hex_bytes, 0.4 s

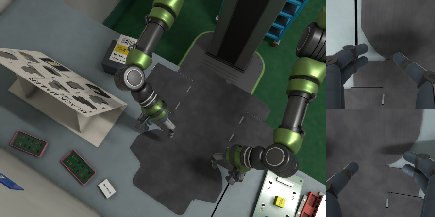R -3 947 243, 11 94 -31, -85 25 46, 72, tips 0 -45 146, 12 44 147, -12 44 147. L 210 955 107, -21 96 -17, -83 -9 55, 40, tips 0 29 145, 12 -28 147, -12 -28 147. Base. Camera 1812, 1 95 32, 100 -1 0

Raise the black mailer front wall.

7A986A94F7FC80280E6DC8008008008008008008008008007A58439667F77FC81BAE6800800800800800800800800800800800800
